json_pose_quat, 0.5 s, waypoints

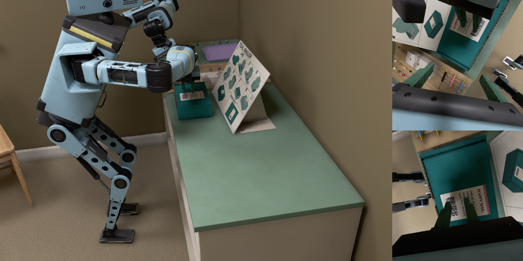R 462 -47 99, -2 24 -97, 99 10 0, 30. L 398 65 176, 40 -1 -92, -87 -31 -38, 110. Base. Camera 528 -1727 918, -2 85 -53, 100 0 -5
{"right": {"position": [0.462, -0.047, 0.099], "rotation": [0.087, -0.666, -0.737, -0.082], "gripper": 0.030}, "left": {"position": [0.398, 0.065, 0.176], "rotation": [0.118, -0.792, 0.576, -0.168], "gripper": 0.110}, "base": [0.000, 0.000, 0.000]}

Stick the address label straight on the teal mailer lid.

{"right": {"position": [0.458, -0.049, 0.082], "rotation": [0.089, -0.666, -0.737, -0.080]}, "left": {"position": [0.402, 0.105, 0.192], "rotation": [0.041, -0.826, 0.548, -0.126]}}
